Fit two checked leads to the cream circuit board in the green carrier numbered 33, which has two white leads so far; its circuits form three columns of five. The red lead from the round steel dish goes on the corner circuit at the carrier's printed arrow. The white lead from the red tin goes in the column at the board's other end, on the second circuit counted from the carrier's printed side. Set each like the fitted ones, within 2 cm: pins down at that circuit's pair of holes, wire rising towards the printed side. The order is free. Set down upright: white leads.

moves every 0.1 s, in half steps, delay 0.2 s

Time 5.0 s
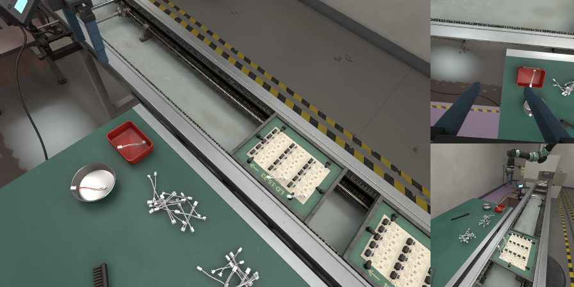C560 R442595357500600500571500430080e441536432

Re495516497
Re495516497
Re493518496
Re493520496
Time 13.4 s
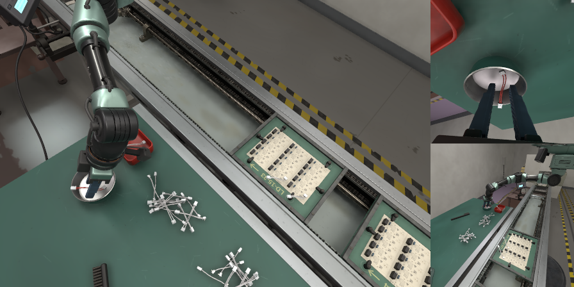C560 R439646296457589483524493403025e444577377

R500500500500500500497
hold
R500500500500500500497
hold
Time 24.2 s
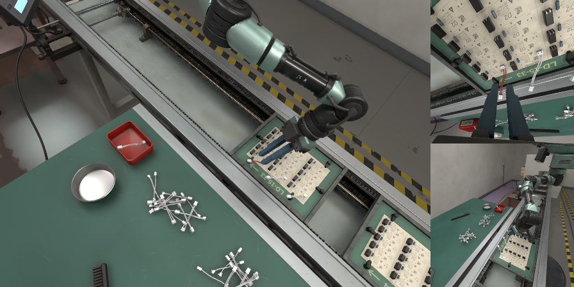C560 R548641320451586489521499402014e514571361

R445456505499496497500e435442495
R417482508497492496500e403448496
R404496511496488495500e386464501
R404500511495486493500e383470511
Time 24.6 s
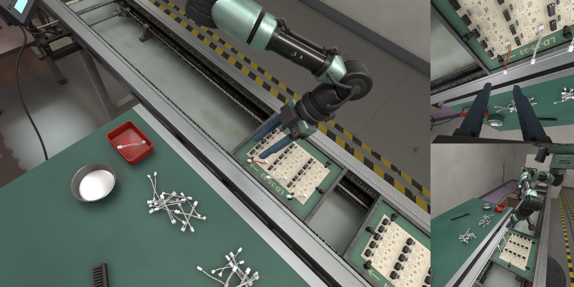C560 R539629321452587487523498403040e505561360

R404502511493484492500e381478521
R406502512493484492500e380486532
R407500510493482492500
R407500510493480492500
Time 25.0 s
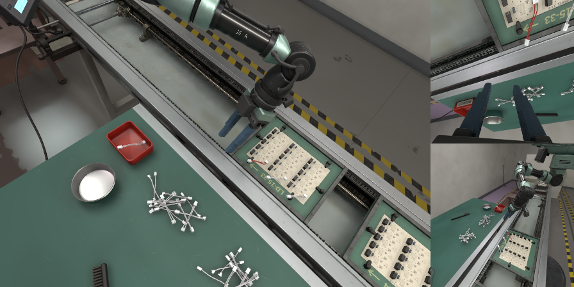C560 R517629324460588477535491407040e478554363

R405500509493480492500
R405500509493482492500
R407500510493482492500e404490588
R407500510493484492500e416488596
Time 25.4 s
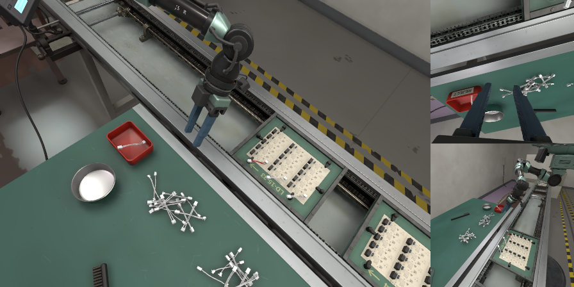C560 R496629326470589466547483414040e453552375

R404500511492486494500
R404502511494486495500
R409512511496490495500
R418522509e465512572
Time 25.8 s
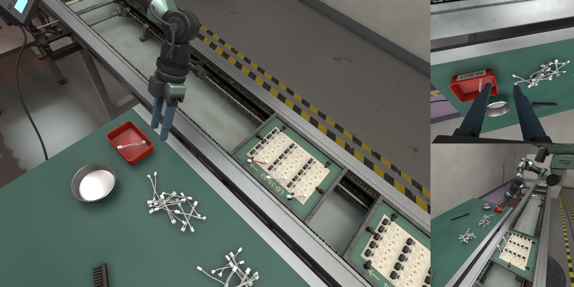C560 R476629328480588458556475421040e433550396

R437528508500498500500e480510546
R457526505e488512528
R478518504e494508512
hold
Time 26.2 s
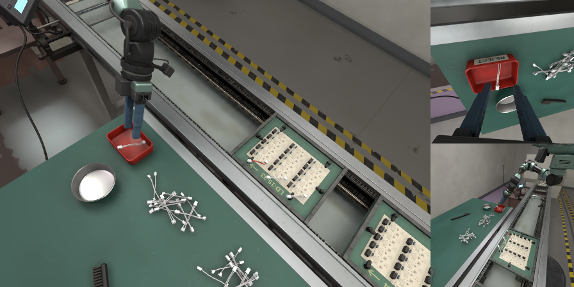C560 R460634330483588456559473424040e425553412

hold
hold
R501518494500500500478
R504536488
R506538488
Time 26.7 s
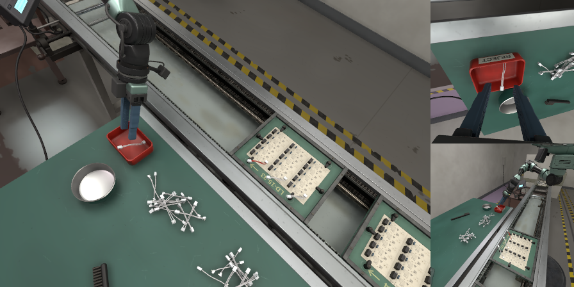C560 R458635330483588456559473424040e424554414

R504530493
R503520495
R502512496
R503506499
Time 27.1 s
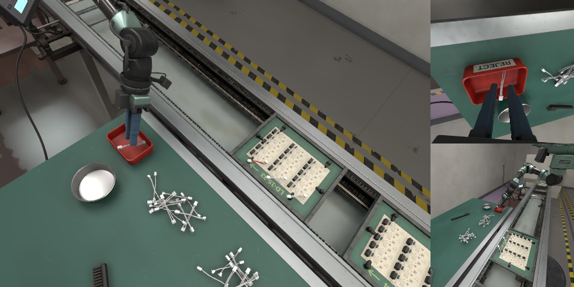C560 R459643328483588456559473424018e424560410

hold
hold
hold
R500506500500500500497
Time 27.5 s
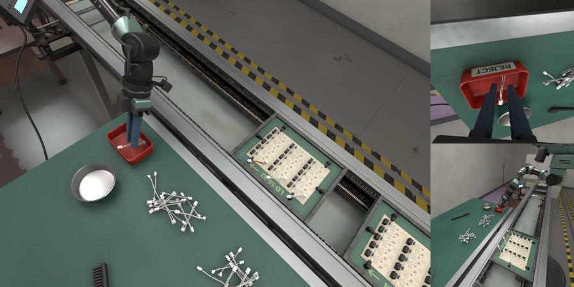C560 R459644328483588456559473424018e424561409

R501510498e504498493
R501508498e504498493
R501506498
hold
hold
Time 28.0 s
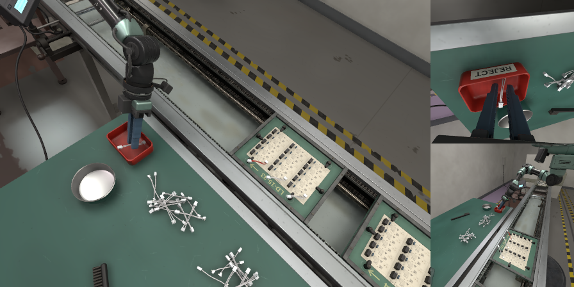C560 R459646327483588456559473424015e424561408

R500500500500502500497
hold
hold
R500500500500500500497
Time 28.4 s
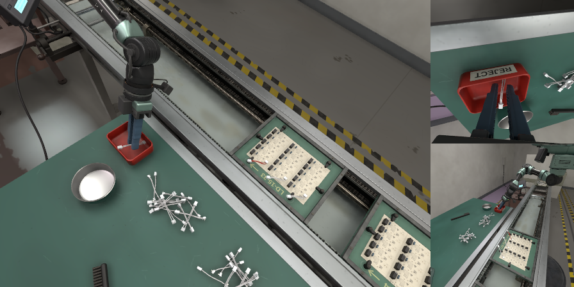C560 R459646327483588456559473424014e424562408

hold
R500500500500500500497
hold
hold
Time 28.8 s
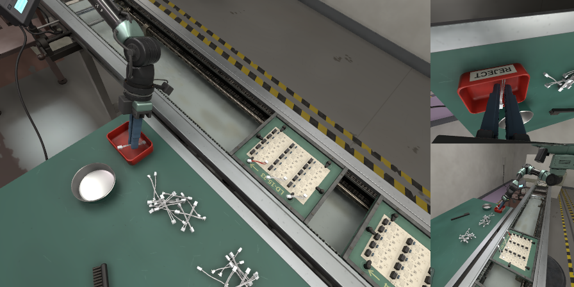C560 R459646327483588456558473423007e424562408

R500498500
R500492500
R500482500500500500507
R500466500
R500454500
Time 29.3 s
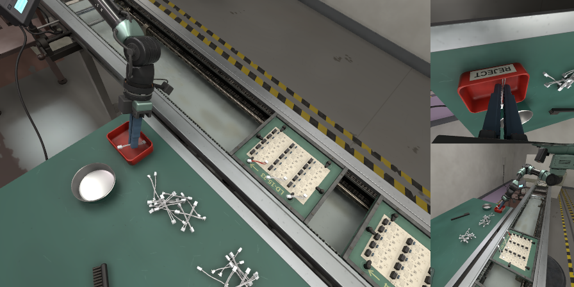C560 R459646327483588456558473423004e424562408

R500448500e502464513
R500452500e506462510
R500470500e503478508
hold
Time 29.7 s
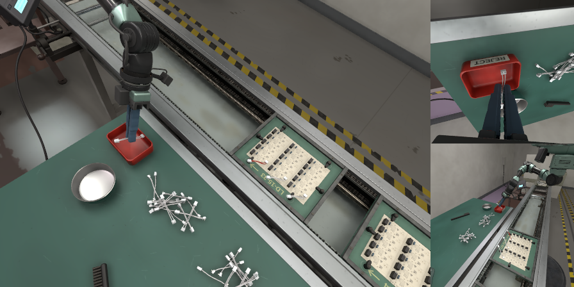C560 R459636327483588456559473424004e424556410

hold
hold
R529500492500500500490
R562500485
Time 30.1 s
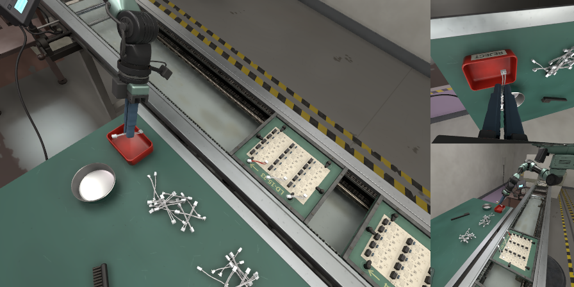C560 R459633327483588456559473424004e425553411

R584502478502500501500e533502425
R597500474e545500413
R603500475502500501500e556504410
R605500476502502501500e564510412
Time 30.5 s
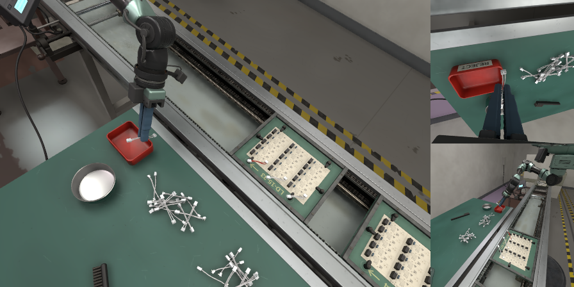C560 R471633324483588456559474423004e429554401

R603500475e570510419
R603500475502500501500e575506426
R602500474503500499500e581510432
R603500475503502499500e584516438
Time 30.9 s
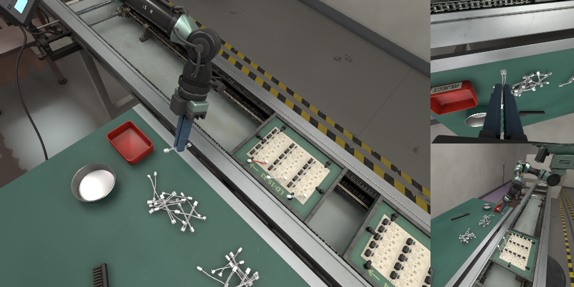C560 R494633319481589458558475422004e443555381

R603500475502500501500e592514444
R603500475502500501500e595514453
R603500475502502501500e597516461
R603500475502500501500e603518468
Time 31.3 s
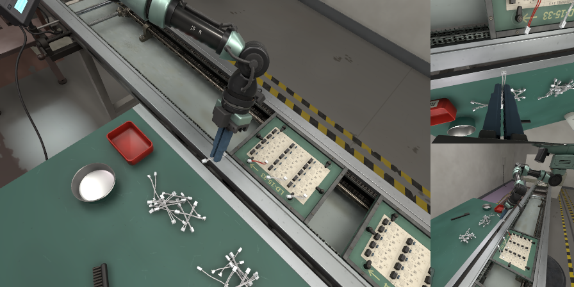C560 R517633313480590460558478421004e462558367

R603500475502500501500e602518477
R603500475e607514486
R603500475501500498500
R603500475
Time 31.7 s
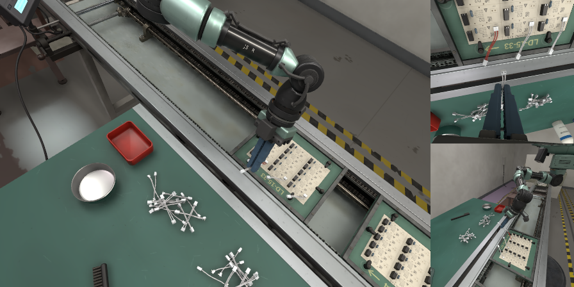C560 R540633308479590463557480420004e485562360

R600500473
R598502472
R582524477
R560550484
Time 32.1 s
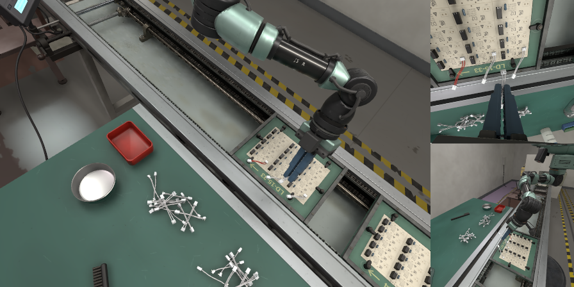C560 R563633302479591464556481420004e510567361

R531554489
R508546493
R499530497500500500500
R500514500
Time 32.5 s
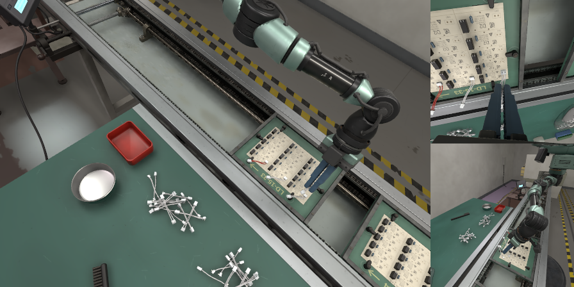C560 R576641299479591463556481420004e530575368

hold
R499502497
hold
R500500500
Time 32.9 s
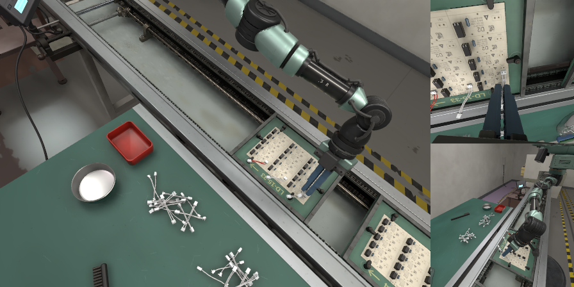C560 R577646299479591463556481420004e532578369

hold
hold
R500502500
R500506500
R500508500
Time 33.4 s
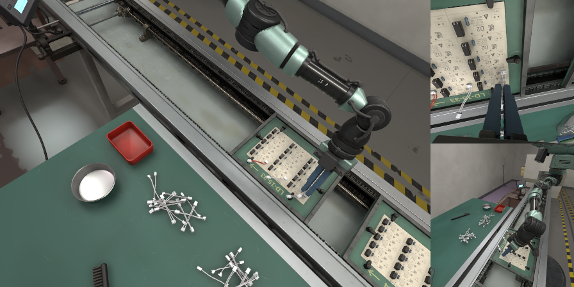C560 R576646299479591463556481420004e532578369

R500506500
R500506500
R500506500
hold
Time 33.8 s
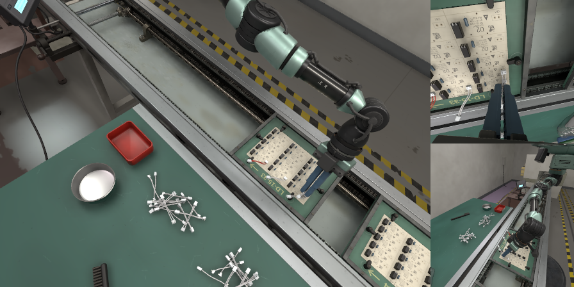C560 R576647299479591463556481420004e532579369

R498502499
hold
hold
R498500499
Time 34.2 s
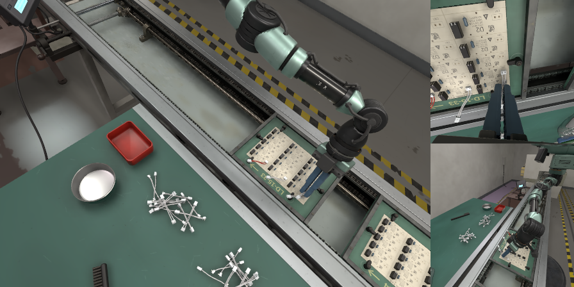C560 R576648298479591463556481420004e532579369

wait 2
R500502500
hold
R502504501
R500506500
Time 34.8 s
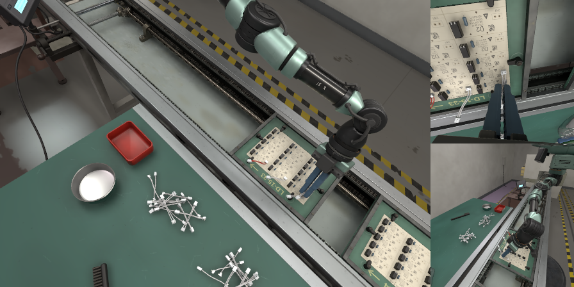C560 R576648298479591463556481420004e532579369

R500506500
hold
hold
R500502500500500500510
hold
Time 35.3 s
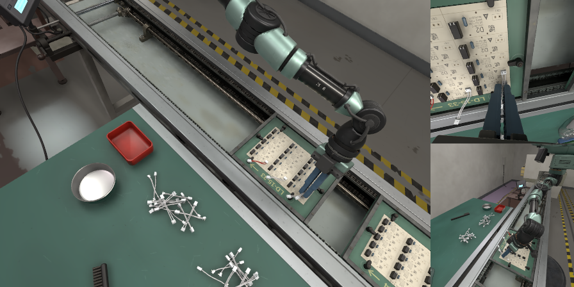C560 R576649298479591463556481420004e532580370

hold
hold
R503492504
R505478507
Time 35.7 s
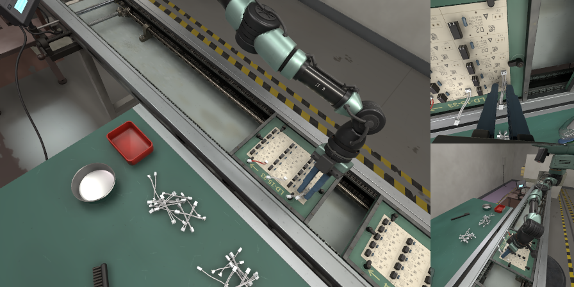C560 R576649298479591463556481420014e532580370

R503460506e495468493
R501444503e492462494
R494432503500500500540e481458488
R483428507500500500540
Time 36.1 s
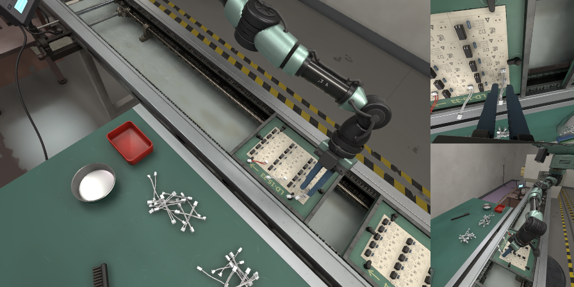C560 R577644300479591463557481420014e531577369

R476428508500500500540
R476436508500500500540
R484456505502500501528
R492480503
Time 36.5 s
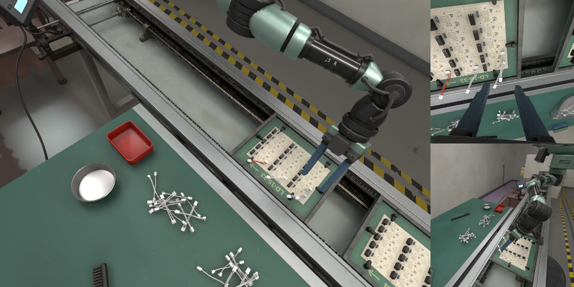C560 R574629301479590463557480420052e524567365

hold
hold
hold
hold
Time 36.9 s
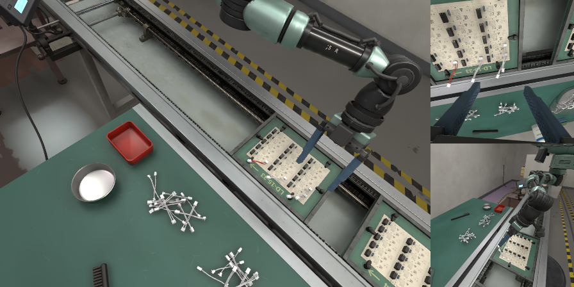C560 R572623301479591464557481420080e521564364

hold
hold
hold
hold
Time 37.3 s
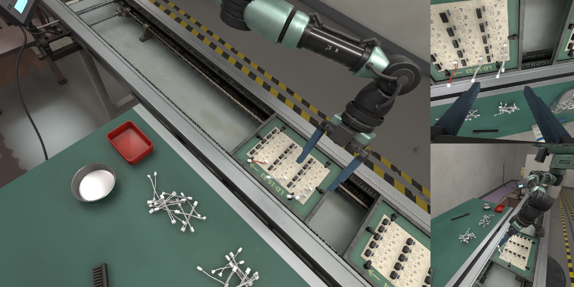C560 R572623301479591464557481420080e521564364

hold
hold
hold
hold
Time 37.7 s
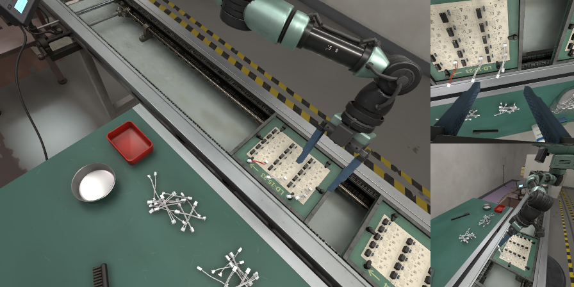C560 R572623301479591464557481420080e521564364

done
